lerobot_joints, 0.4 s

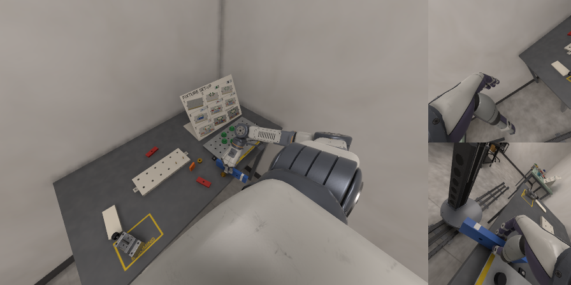R joints -17 62 -7 97 97 -75 -101, 309 -387 45, 0 0 -100, -16 99 0, 10, tips 15 34 124, 24 59 126, 6 59 125, -10 41 58, -21 40 53. L joints -33 71 82 117 89 -103 9, 332 511 484, 0 0 -100, -100 0 0, 96, tips 15 12 123, 21 -106 124, 4 -106 125, -13 -107 122, -28 -104 102. Torso joints 874. Base. Head -45 50. Camera 104 -54 721, 45 -45 -77, -71 -71 0
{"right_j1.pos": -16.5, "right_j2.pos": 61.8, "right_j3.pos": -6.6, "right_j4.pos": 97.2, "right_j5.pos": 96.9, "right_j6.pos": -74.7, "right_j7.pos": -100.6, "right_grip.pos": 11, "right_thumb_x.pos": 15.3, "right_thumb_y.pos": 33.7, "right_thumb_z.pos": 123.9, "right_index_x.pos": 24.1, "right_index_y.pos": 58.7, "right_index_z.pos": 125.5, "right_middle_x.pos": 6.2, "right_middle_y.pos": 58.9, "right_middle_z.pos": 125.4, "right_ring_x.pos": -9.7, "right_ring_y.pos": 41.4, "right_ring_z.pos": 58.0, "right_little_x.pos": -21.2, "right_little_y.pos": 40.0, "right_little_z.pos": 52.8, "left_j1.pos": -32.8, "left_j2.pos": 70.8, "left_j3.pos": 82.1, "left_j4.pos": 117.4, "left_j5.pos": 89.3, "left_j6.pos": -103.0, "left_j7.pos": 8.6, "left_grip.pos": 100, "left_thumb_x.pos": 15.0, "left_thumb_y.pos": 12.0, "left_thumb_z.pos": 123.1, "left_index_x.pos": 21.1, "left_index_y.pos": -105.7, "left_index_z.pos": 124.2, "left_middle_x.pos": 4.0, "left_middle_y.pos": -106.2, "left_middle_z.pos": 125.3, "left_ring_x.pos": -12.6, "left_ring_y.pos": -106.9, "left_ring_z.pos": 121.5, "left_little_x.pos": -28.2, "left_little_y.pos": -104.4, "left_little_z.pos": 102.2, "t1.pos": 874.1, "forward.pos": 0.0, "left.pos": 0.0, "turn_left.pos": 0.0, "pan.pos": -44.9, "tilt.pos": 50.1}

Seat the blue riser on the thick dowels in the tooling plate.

{"right_j1.pos": -17.3, "right_j2.pos": 64.4, "right_j3.pos": -4.1, "right_j4.pos": 100.2, "right_j5.pos": 99.0, "right_j6.pos": -75.8, "right_j7.pos": -97.9, "right_grip.pos": 0, "right_thumb_x.pos": 18.4, "right_thumb_y.pos": 59.5, "right_thumb_z.pos": 112.9, "right_index_x.pos": 20.8, "right_index_y.pos": 43.9, "right_index_z.pos": 120.3, "right_middle_x.pos": 5.3, "right_middle_y.pos": 45.1, "right_middle_z.pos": 118.9, "right_ring_x.pos": -10.6, "right_ring_y.pos": 43.0, "right_ring_z.pos": 55.8, "right_little_x.pos": -21.2, "right_little_y.pos": 40.9, "right_little_z.pos": 51.1, "left_j1.pos": -32.8, "left_j2.pos": 70.7, "left_j3.pos": 82.1, "left_j4.pos": 117.4, "left_j5.pos": 89.3, "left_j6.pos": -103.0, "left_j7.pos": 8.4, "left_grip.pos": 100, "left_thumb_x.pos": 15.0, "left_thumb_y.pos": 12.0, "left_thumb_z.pos": 123.1, "left_index_x.pos": 21.1, "left_index_y.pos": -105.6, "left_index_z.pos": 124.2, "left_middle_x.pos": 4.0, "left_middle_y.pos": -106.2, "left_middle_z.pos": 125.3, "left_ring_x.pos": -12.6, "left_ring_y.pos": -106.9, "left_ring_z.pos": 121.5, "left_little_x.pos": -28.2, "left_little_y.pos": -104.4, "left_little_z.pos": 102.2, "t1.pos": 874.3, "forward.pos": 0.0, "left.pos": 0.0, "turn_left.pos": 0.0, "pan.pos": -44.8, "tilt.pos": 50.1}
